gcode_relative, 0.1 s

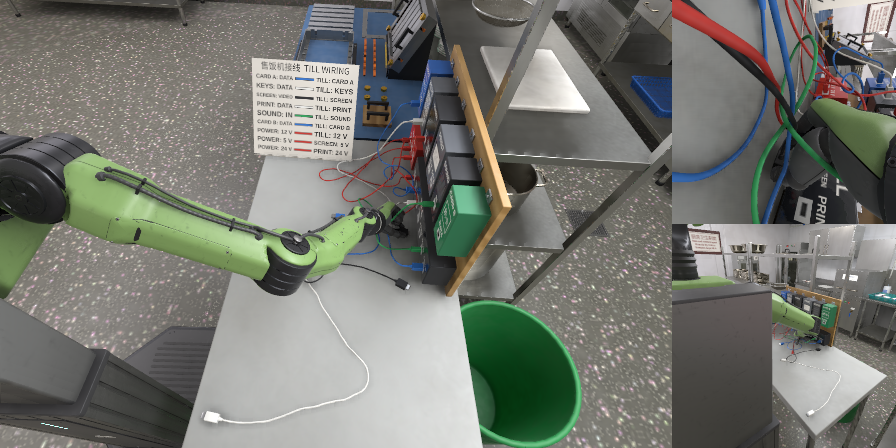R 338 -749 837, -4 -76 -65, 100 -1 -4, 8, tips 15 29 125, 16 61 126, 6 44 71, -10 40 63. Base. Camera -253 -553 1628, 61 -1 -79, 2 -100 2

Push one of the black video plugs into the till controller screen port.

G91 G1 X0.2 Y2.8 Z-1.8 A0.0 B0.0 C0.0 S0.0
